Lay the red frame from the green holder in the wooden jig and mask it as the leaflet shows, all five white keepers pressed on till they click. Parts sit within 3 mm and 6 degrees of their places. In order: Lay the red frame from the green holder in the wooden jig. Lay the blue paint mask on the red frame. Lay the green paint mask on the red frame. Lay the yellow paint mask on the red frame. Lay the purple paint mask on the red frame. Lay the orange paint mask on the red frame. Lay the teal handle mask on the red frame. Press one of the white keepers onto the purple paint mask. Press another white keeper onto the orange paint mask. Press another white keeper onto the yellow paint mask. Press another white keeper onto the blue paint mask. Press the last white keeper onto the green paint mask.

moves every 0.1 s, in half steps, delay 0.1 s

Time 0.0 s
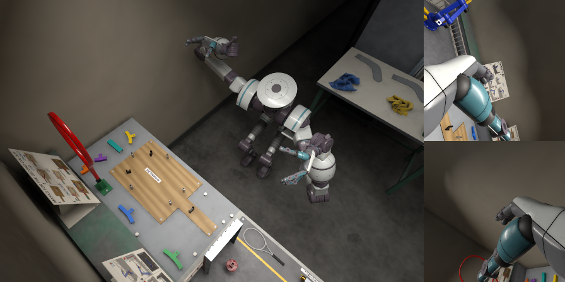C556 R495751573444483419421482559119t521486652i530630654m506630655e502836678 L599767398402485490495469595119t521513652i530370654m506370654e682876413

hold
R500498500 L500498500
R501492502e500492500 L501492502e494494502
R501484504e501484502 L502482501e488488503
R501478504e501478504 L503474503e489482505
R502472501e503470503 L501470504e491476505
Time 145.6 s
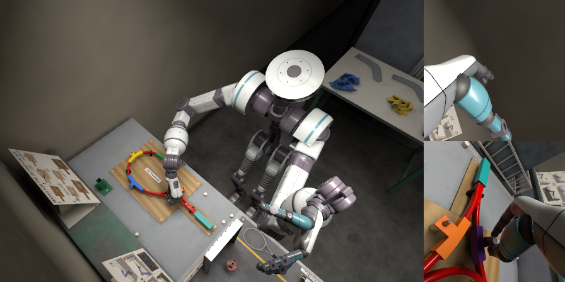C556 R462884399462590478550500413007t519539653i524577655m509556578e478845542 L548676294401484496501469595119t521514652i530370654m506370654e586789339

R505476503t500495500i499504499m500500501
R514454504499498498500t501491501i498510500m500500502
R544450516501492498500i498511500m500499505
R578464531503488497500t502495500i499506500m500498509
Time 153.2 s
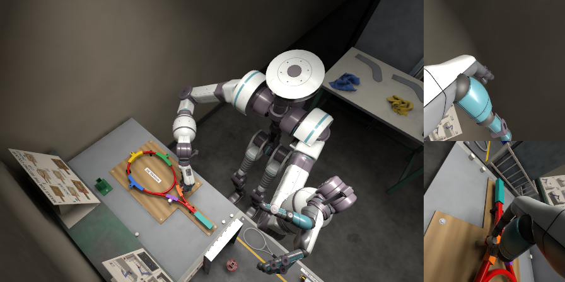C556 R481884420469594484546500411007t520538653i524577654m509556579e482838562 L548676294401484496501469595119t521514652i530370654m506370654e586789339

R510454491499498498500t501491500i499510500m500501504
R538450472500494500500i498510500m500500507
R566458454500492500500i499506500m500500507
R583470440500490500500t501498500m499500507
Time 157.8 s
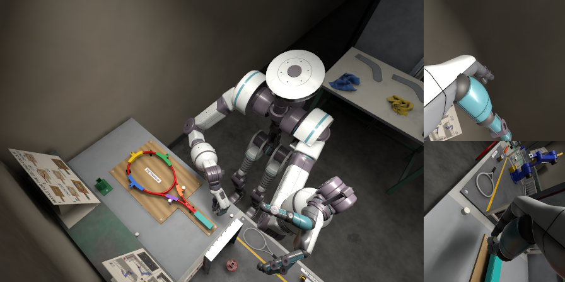C556 R528879384472592474567499426003t521542652i524576654m509555582e491862517 L548676294401484496501469595119t521514652i530370654m506370654e586789339

R404474564500524500500m500501498
R404478564501524502500e478466581
R404482564501526502500
R404484564501526502500
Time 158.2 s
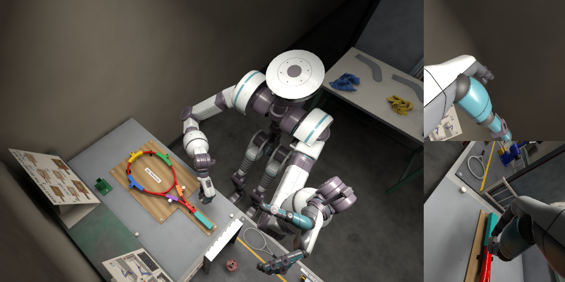C556 R510874397469593478555499416003t521542652i524576654m509555579e485854535 L548676294401484496501469595119t521514652i530370654m506370654e586789339

R402486562501524502500
R400490565502524499500
R400492565500526500500
R402494564501528502500t503517495i503483494m500500499
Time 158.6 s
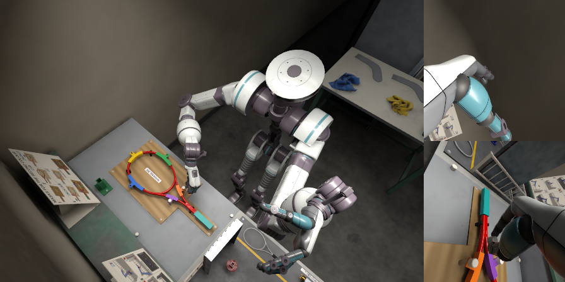C556 R486870413465593486536499407003t521542652i524576654m509556579e481844553 L548676294401484496501469595119t521514652i530370654m506370654e586789339

R402496564501528502500t502510497i501490497e499452569
R402496564500526500500t502508498i501492498e502450564
R402498564500526500500e501448560
R400500565501528502500t501508498e501450554
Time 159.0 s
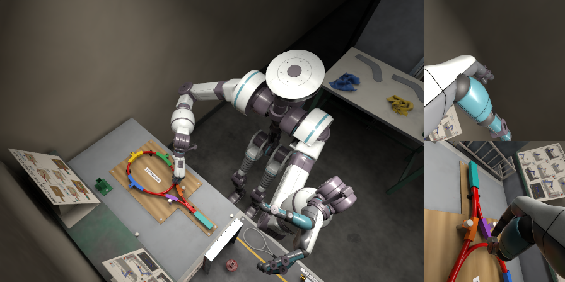C556 R468869426463593492519499402004t522541653i524576654m509556578e481832568 L548676294401484496501469595119t521514652i530370654m506370654e586789339

R401502567501528502500t501509498i501491497e504456549
R400500565501528502500
R402504564501530502500t502512497i502489497
R402504564501530502500t502514496i502487496
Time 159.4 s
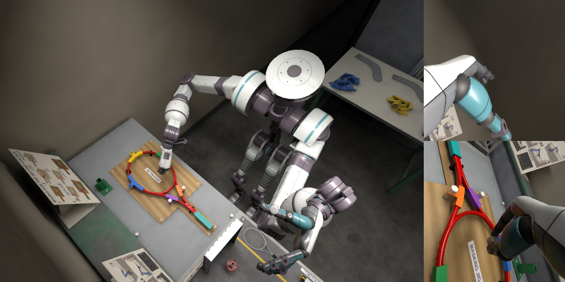C556 R444869442463593501496499400005t522541653i524576654m509556578e481822580 L548676294401485496501469595119t521514652i530370654m506370654e586789339

R402508564502530501500t502516495i503484495
R400508565502532501500t502518494i503482494
R402510564501534502500t502520493i503480493
R402514564501534502500
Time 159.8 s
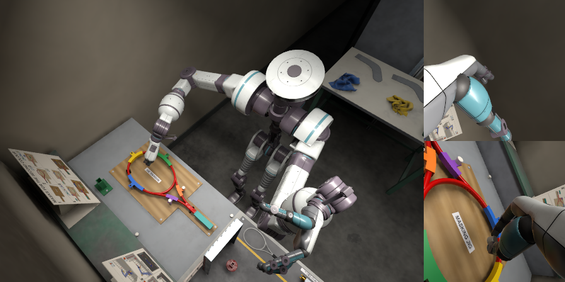C556 R422870457464593510473500404004t522542653i524576654m509556578e483817585 L548676294401484496501469595119t521514652i530370654m506370654e586789339

R402518562501536502500
R403520560500538500500
R416522554502538501500
R433522542502534501500
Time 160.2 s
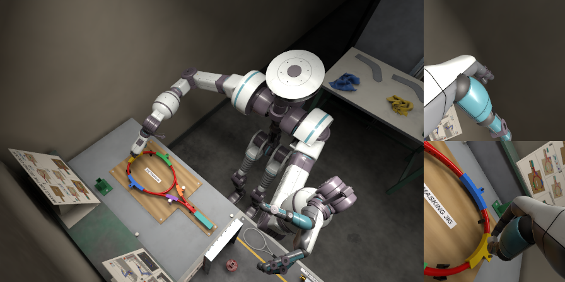C556 R401873471468593518449499414003t522542653i524576654m509556578e484819585 L548676294401485496501469595119t521514652i530370654m506370654e586789339

R457518525501524502500
R484510509
hold
R502500499
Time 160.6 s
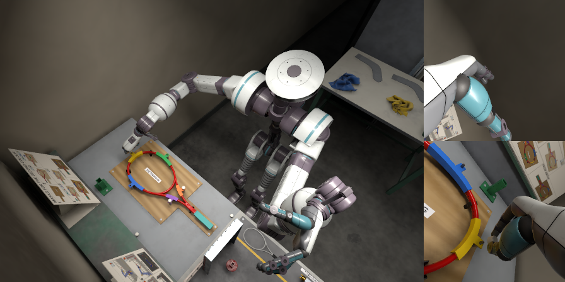C556 R391877478472593524434500425003t522542653i524576654m509556578e484824581 L548676294401485496501469595119t521514652i530370654m506370654e586789339

Rt502516495i503483494
R502506499t501516495
R504518501
R504524501
